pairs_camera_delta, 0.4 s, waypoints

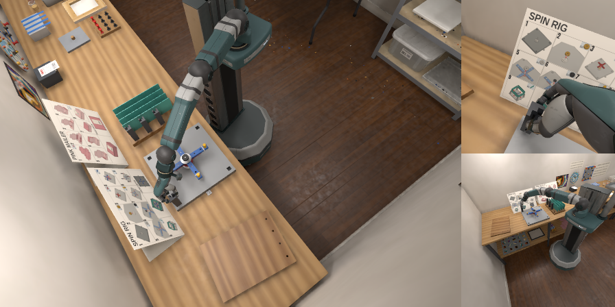R -260 199 1231, 39 58 71, -81 59 -3, 13, tips 14 26 124, 18 62 125, 7 45 63. Base. Camera 2100, -8 -42 -90

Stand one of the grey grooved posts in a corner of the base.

position x=+3 y=+4 z=+11 rotation rx=+0.6 ry=+0.1 rz=-0.2 grip=-13 thumb thumb_x=+4 thumb_y=+29 thumb_z=-11 index index_x=+2 index_y=-25 index_z=-11 middle middle_x=+0 middle_y=+0 middle_z=-1 | base forward=+0 left=+0 turn_left=+0.0
